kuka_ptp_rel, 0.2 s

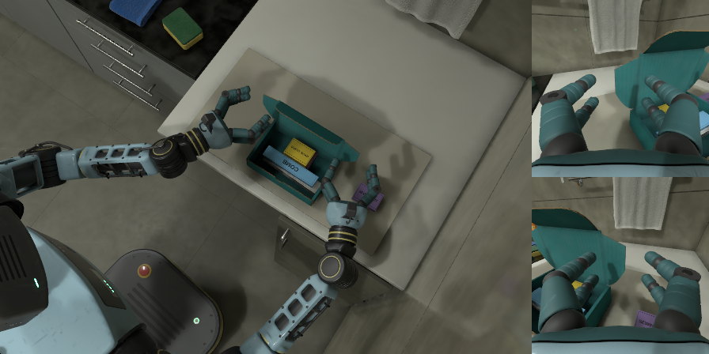R joints 11 19 4 97 80 -39 34, 634 -233 953, 86 52 -3, 52 -86 0, 63, tips 18 -39 131, 19 40 131, -19 40 131, -19 -41 131. L joints 22 19 -46 106 -36 -40 150, 600 22 953, 96 -27 -2, -27 -96 -1, 63, tips 18 40 131, 19 -40 131, -19 -41 132, -19 40 131. Torso joints 644. Base. Camera 251 -322 2045, 22 19 -96, 67 -75 0

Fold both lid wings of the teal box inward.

R: PTP_REL {A1 3.51, A2 -0.22, A3 -1.33, A4 -3.96, A5 1.86, A6 -1.88, A7 -2.14}
R: GRIP(54.0)
R: SET_thumb({thumb_x 0.0, thumb_y 2.5, thumb_z 0.0})
R: SET_index({index_x 0.0, index_y -5.0, index_z 0.0})
R: SET_middle({middle_x 0.0, middle_y -4.9, middle_z 0.0})
R: SET_ring({ring_x 0.0, ring_y 5.4, ring_z 0.0})
L: PTP_REL {A1 3.41, A2 0.82, A3 -0.56, A4 -3.16, A5 5.00, A6 3.58, A7 -1.44}
L: GRIP(54.4)
L: SET_thumb({thumb_x 0.0, thumb_y -2.5, thumb_z 0.0})
L: SET_index({index_x 0.0, index_y 5.1, index_z 0.0})
L: SET_middle({middle_x 0.0, middle_y 4.3, middle_z 0.0})
L: SET_ring({ring_x 0.0, ring_y -5.0, ring_z 0.0})
